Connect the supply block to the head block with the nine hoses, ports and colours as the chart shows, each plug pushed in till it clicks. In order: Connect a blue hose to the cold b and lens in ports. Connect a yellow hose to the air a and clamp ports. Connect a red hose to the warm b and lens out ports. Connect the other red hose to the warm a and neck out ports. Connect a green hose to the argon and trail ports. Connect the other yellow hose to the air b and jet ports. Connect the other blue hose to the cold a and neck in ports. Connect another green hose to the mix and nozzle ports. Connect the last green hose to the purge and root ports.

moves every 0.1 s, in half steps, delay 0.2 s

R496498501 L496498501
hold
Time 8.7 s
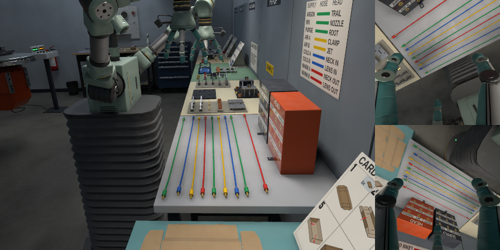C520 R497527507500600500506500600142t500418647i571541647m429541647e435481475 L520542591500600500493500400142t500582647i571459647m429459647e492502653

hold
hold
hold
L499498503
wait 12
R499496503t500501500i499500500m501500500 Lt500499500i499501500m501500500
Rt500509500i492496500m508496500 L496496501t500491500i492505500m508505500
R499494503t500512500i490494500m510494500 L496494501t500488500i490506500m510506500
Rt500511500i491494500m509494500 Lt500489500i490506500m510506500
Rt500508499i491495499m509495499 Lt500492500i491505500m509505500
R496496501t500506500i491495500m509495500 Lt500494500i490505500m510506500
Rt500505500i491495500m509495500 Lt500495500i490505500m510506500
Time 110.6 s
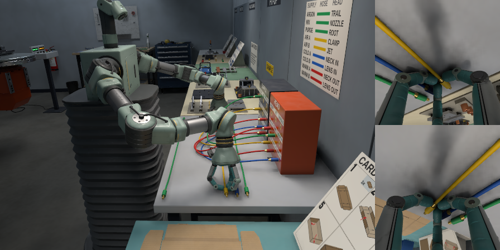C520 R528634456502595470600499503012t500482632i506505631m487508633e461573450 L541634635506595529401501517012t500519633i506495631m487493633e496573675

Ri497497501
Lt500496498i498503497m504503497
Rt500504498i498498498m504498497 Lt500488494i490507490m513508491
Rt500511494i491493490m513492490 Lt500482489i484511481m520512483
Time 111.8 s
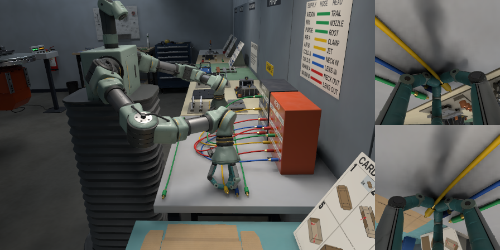C520 R528633456500594465600501502004t500485632i502503630m491507631e462573451 L541633635505594535401499517003t500515631i501497630m492493630e498571673

Rt500513492i486490487m514490488
R499488503
Lt500487492m513509489
L498496501
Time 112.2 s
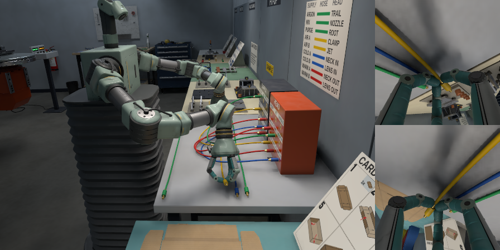C520 R528627457500590457600501502004t500485632i502503631m492507631e465570451 L540627635506590543401498517003t500515632i501497631m492493630e501565670

hold
hold
R491482505500506500500 L489484500500494500500m513510489
R483468506499510498500 L480470498499488498500
R459454510499514498500 L455456499499484498500
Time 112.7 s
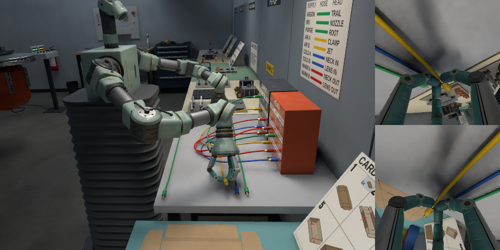C520 R528627457500590456600501502004t500485632i502503631m492507632e465570451 L541627635506590543401498517003t500515632i501497631m492493631e502564670

R434450511499516498500 L430450499499482496500i485511486e500452519
R403458513 L399458504
R379468513502508499500t500514491i485489485m515489487 L377470507t500486491i484511485m514510488
R364480512t500516489i483488482m517488484 L362482511498496501500t500484489i482512482m516511485
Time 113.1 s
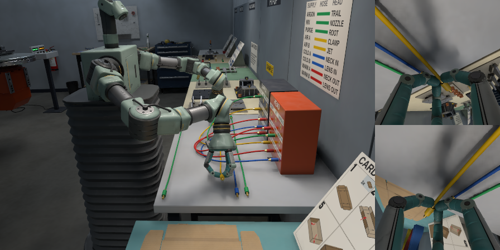C520 R524622458498590456600500496004t500485632i502503631m492507632e463566449 L536622634504590543401499511003t500515632i501497631m492493631e502559672

R356486513t500518488i481487480m519487482 L355488511t500482488i481513479m518512483e484474533
R354488513t500518487i480487478m520487480 L355488511t500482487i480514478m519513482e487478528
R363486515501498502500 L364488510499502503500
R415484517501484502500t500518487 L416484502501516502500t500482487
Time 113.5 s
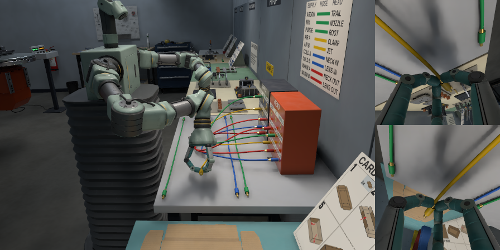C520 R506618460498590457600499493003t500485632i502503631m492507632e452560441 L518618635504590543400501507003t500515632i501497631m492493631e500553677

R479478520498470501500 L478478493503530501500
R545476524498458501500 L543476483504542501500m519513481
R587476524496452499500t500515490i483488483m516489485 L583476477504548499500t500485490i483512483m515511486e509510484
R609474525496448499500t500514491i485489486m514490487 L603476474504552499500t500486491i485511485m513510488e507522485
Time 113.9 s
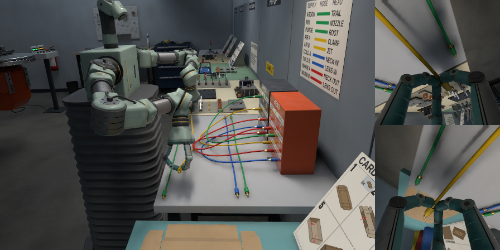C520 R490616462500590457600500499003t500485632i502503632m492507632e443557437 L502616636506590542401501513003t500514632i501497632m492493631e499550679

R613472526496446499500 L608476475503554497500
R610470529497446499500e558532532 L608474475501554496500e501528491
R607468532497446497500e554534534 L603474472497552492500t500485490i484512484m515510487e499534496
R603466534497448497500 L598476472492552490500t500486491i484511485m514510488
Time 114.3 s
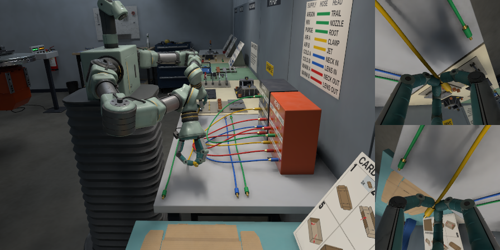C520 R505613465511589457597500524003t500485633i502503632m492507632e450559440 L516613632517590541407500538003t500515633i501497632m492493631e501551677

R598464537499450496500 L593478469488550485500t500484489i483512482m516511485
R591460540499452496500 L585480470483548483500t500483488i481513480m518512483
R582458541501454496500 L577482471478546480500t500481486i479514477m519513481
R575456544501454496500m515490487 L568484472476544479500
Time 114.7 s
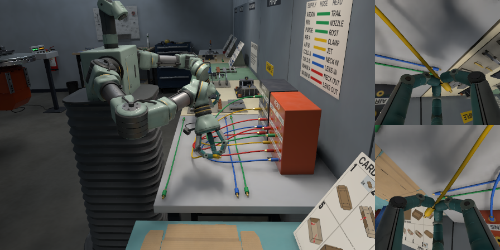C520 R521609470523589460587500549003t500485633i502503632m492507632e458563445 L532610627530590532421505561003t500515633i501497632m492493631e500557677

R570456543502456495500 L564484471473542478500
R567456544503458497500 L562484472473540478500e460580514
R567456544503458497500 L560486470471540478500
R565458545503458497500 L560488470471540478500
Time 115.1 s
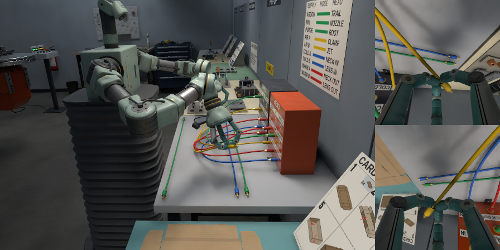C520 R534603476533589467573498568003t500485633i502503632m492507632e464565449 L544608621544589514438519576003t500514633i501497632m492493631e495568679

R562458548503458497500e543512538 L557492469469542479500e462566507
R559460551504460499500 L554498468470542481500e465562502
R554464557504460501500 L549508466469544485500
R548468564505460502500 L542520464471544489500
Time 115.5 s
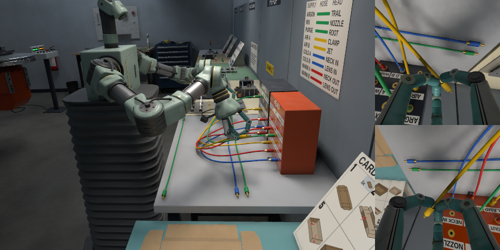C520 R544597483540589477557496582003t500485633i501503632m492507632e470565453 L553606616553584491456537582002t500514633i501497632m492493631e490578681

R543472568506458504500 L537530461470546494500
R537478574506460506500 L532540459471546497500
R534480577505460509500 L528548458471546502500
R532482580505460509500 L526552459472546504500
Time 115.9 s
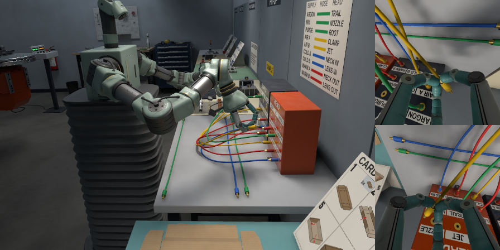C520 R552593492542590487539495592003t500485633i501503632m492507632e476566459 L560609610553578466477551583002t500514633i501497632m492493631e486585680

R532486578506462511500 L526556459473544503500
R534500571505466509500 L528556454475540502500t500483487i481514479m518512482
R536514559505472507500 L531558449479534501500t500486491i484511485m514510488
R534526541504480505500 L529550451485524501500
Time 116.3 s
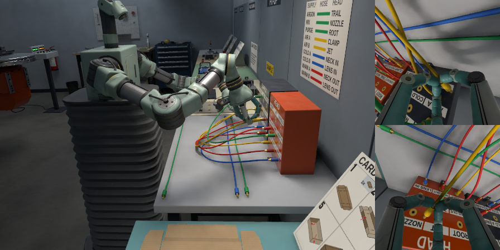C520 R558590504539592498519494598003t500485633i501503632m492507632e483564466 L565616603541572444496563578002t500514633i501497632m492493631e485590677

R528530524 L525540457
R519522510 L515524471
Re510516522
R501502502
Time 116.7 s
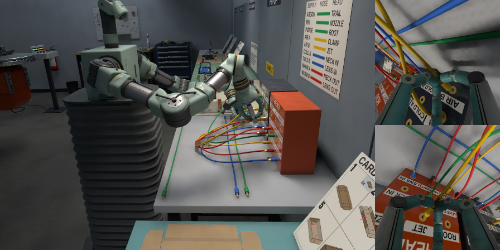C520 R563594511535593505507492599003t500485633i501503632m492507632e488566473 L569625596531567432506570572003t500514633i501497632m492493632e488593668

hold
hold
R498498501
hold
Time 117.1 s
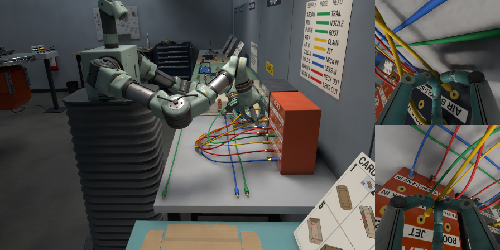C520 R564595512535593506506492599003t500485633i501503632m492507632e488568475 L570626594530567432507570571003t500514633i501497632m492493632e489594665

hold
hold
L497496499
hold
Ri485489485
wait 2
R508494497 L506494500
R518494496 L515492501
R524494496 L523492500
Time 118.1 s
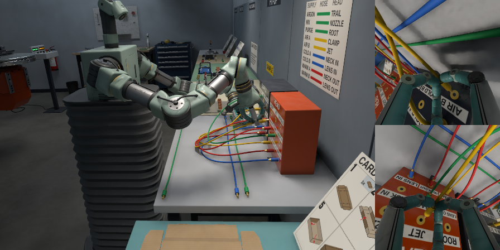C520 R565595512536593506507492599003t500485633i501503632m492507632e488568475 L570626594530567432507570571003t500515633i501497632m492493632e489594665

R527496497 L527494499t500485490
R525500500 L524496496t500484488i482513482m517511485
R522500501 L523494492t500482487i481514479m518512483
R518500502 L518494491t500480485i479514476m520513480
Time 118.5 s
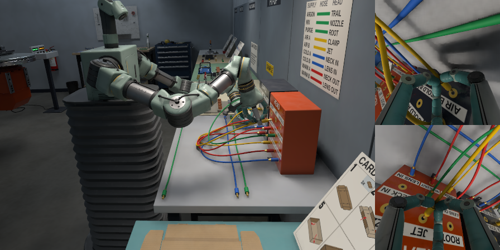C520 R568595512535593506506491599003t500485633i501503632m492507632e490567477 L573626594530567432507570571003t500515634i501497632m492493632e491593664

R513498502 L516492492501500497500
R508494499499500496500 L511490496502500495500
R505488496499500492500 L509486501503500490500
R505482496498500488500t500515490i484489483m516489485 L506484506502498487500
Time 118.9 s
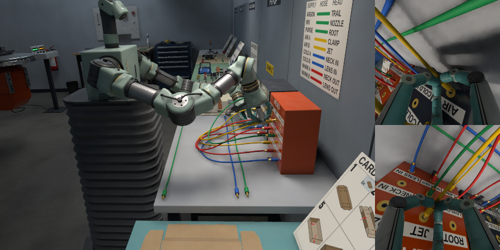C520 R571596512535593506506491599003t500485633i501503632m492507632e491567480 L576627593530566432506570571002t500514633i501497632m492494632e493592661

R507480495499500485500t500517489i482488481m518488483 L508482510503498484500
R509482495498500482500t500518487i480487478m520487480 L510482509502494482500
R511484496497502480500t500519486i480486477m520486479 L513482508502492480500
R512490498498502477500 L517482507500488481500
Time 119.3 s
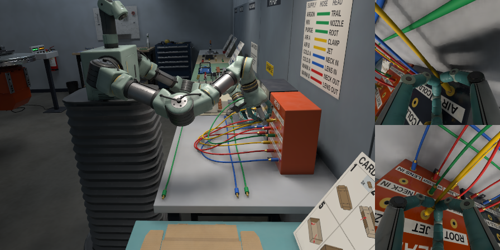C520 R572595511539592505506492599003t500485633i502503632m492507632e491568479 L577626594533566432509569571002t500514633i501497632m492494632e492593661

R516490498499502479500 L523482505500488481500
R525492498498500484500 L532482501
R533492497 L539484501
R531494498 L536484500
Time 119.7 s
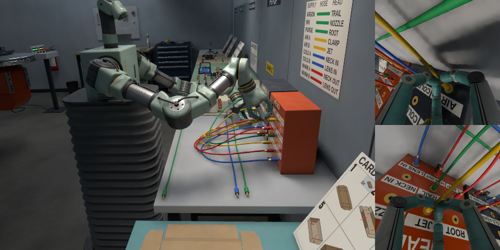C520 R573593511548588504506492599003t500485633i501503632m492507632e489570477 L578626595541563434511568572002t500514633i501497632m493493632e490595662

hold
R523494498 L532482501
R518494498 L528482501
R510494499 L520482502
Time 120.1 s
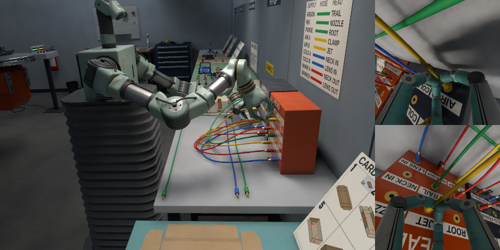C520 R574593511551586503506493600003t500485633i501503632m492507632e489571479 L578626595543562435511568572002t500514633i501497632m493493632e490595661

R502494499 L513482502
R498494501 L510482503
R496494499 L508482504
L508482504
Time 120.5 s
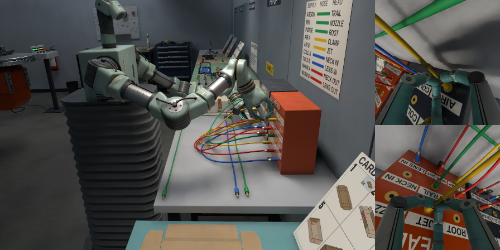C520 R574593511551586503506492600003t500485633i501503632m492507632e489571478 L578626595543562435511568572002t500514633i501497632m493493632e490596661

hold
L508484504
hold
hold
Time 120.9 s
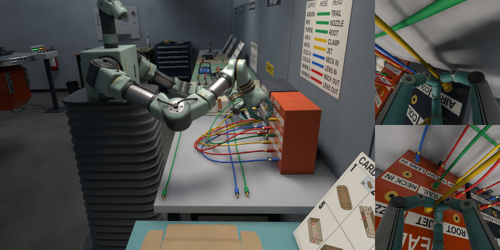C520 R574593511551586503506493600003t500485633i501503632m492507632e489571477 L578626595543562435511568572002t500514633i501497632m493493632e489596663

R502494499 L511484502501494491500
R504494501m520486479 L516484503500490487500
R506494500 L528484501
L539484501
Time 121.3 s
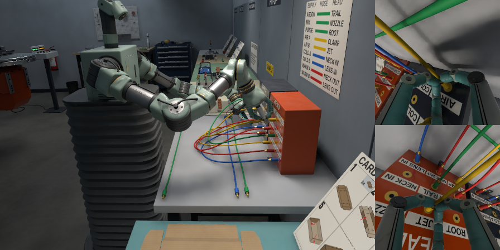C520 R574593511551586504506493600003t500485633i502503632m492507632e488571477 L578626595544562435511568572002t500514633i501497632m493493632e489596663

L540484501501496491500
hold
Rt500519486i479486477 L537482502
R504496501 L531482504
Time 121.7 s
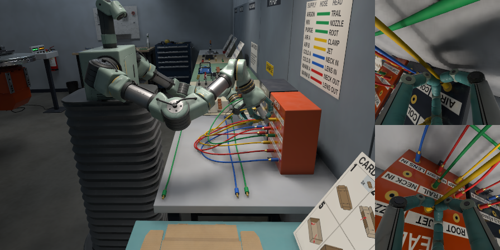C520 R574593511552586504506493600003t500485633i502503632m492507632e489571478 L579626595547561436511568573002t500514633i501497632m493493632e488597662

L523482505
L512482504
R502496499 L508482504
R499496498 L506482504
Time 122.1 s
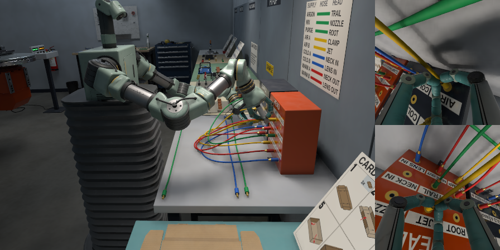C520 R574593511551586504506492600003t500485633i502503632m492507632e489571478 L579626595548561437511568573002t500514633i501497632m493493632e488597662

hold
L507482502
R499494498
hold
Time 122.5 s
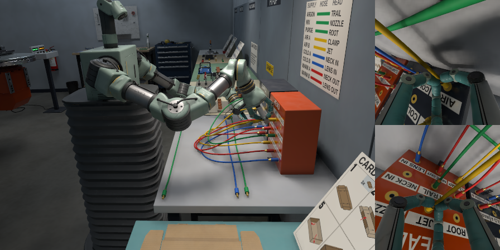C520 R574593511551586504506492600003t500485633i502503632m492507632e489571477 L578626595548560437511568573002t500514633i501497632m493493632e487598663

hold
R504494499 L518484502
R506494500 L528484501
R508494499 L536484500
L544482499
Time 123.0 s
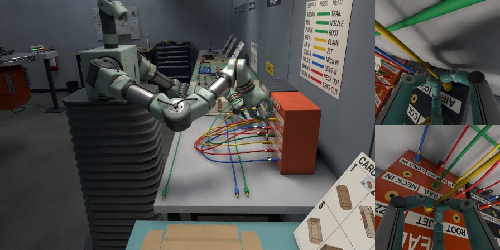C520 R574593511551586504506492600003t500485633i502503632m492507632e488571477 L578626595548560437511568573002t500514633i501497632m493493632e487598664

Rm520486479 L545482501
L543482502
R504502501500500500500 L504502501500500500500
Ri479486476
